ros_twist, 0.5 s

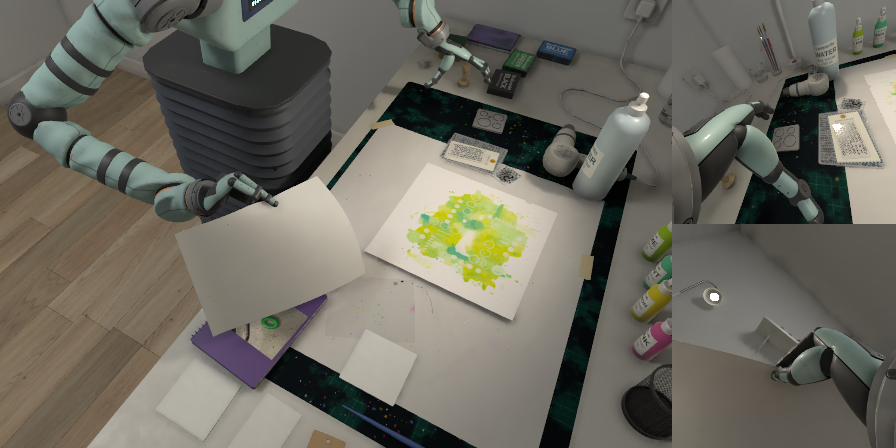R 343 -389 204, 96 14 -23, 23 -5 97, 0, tips 11 35 105, 15 42 105, 5 38 53. L 469 187 114, 23 -30 -93, -84 -55 -3, 81, tips 13 31 89, 18 -110 90, 4 -111 91. Camera 689 -777 776, -32 55 -78, 87 49 -1

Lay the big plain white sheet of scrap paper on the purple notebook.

right_twist: {linear: {x: 0.042, y: -0.195, z: -0.044}, angular: {x: 0.01, y: 0.01, z: 0.00}}
right_gripper: {position: 0.000}
right_thumb: {thumb_x: 0.000, thumb_y: 0.000, thumb_z: 0.000}
right_index: {index_x: 0.000, index_y: 0.000, index_z: 0.000}
right_middle: {middle_x: 0.000, middle_y: 0.000, middle_z: 0.000}
left_twist: {linear: {x: 0.000, y: -0.001, z: 0.000}, angular: {x: 0.00, y: 0.00, z: 0.00}}
left_gripper: {position: 0.081}
left_thumb: {thumb_x: 0.000, thumb_y: 0.000, thumb_z: 0.000}
left_index: {index_x: 0.000, index_y: 0.000, index_z: 0.000}
left_middle: {middle_x: 0.000, middle_y: 0.000, middle_z: 0.000}
